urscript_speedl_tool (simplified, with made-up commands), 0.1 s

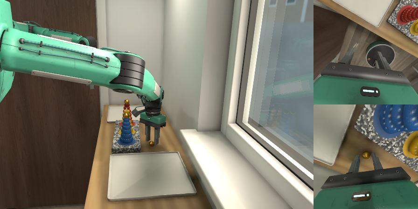R -8 487 1028, -1 100 0, -76 0 65, 38. L -338 313 1299, 0 100 0, 42 0 -91, 70. Base. Camera 516, 1 30 95, 100 -2 0

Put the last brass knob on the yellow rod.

right: speedl(in_tool([0.005, 0.002, 0.041, 0.00, 0.00, 0.00]), a=5)
right: rq_move(167)
left: speedl(in_tool([0.000, 0.000, 0.000, 0.00, 0.00, 0.00]), a=5)
left: rq_move(93)
set_base([0.000, 0.000, 0.00])
